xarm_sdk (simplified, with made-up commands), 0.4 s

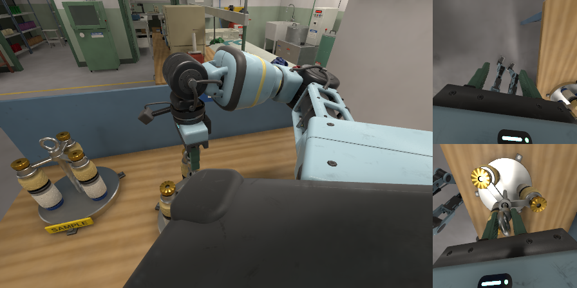R 321 -377 252, 0 0 -100, 72 -69 0, 27. L 398 253 316, 0 1 -100, 31 -95 -1, 64. Base. Head -66 38. Camera 123 -79 577, 32 -72 -61, -91 -41 0
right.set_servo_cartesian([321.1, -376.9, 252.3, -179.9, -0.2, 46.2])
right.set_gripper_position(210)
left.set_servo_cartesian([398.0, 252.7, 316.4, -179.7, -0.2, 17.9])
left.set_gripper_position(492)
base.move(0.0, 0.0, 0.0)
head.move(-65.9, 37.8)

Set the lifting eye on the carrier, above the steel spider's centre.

right.set_servo_cartesian([324.0, -375.3, 239.1, -180.1, -0.4, 37.7])
right.set_gripper_position(4)
left.set_servo_cartesian([398.0, 252.8, 316.3, -179.7, -0.2, 17.9])
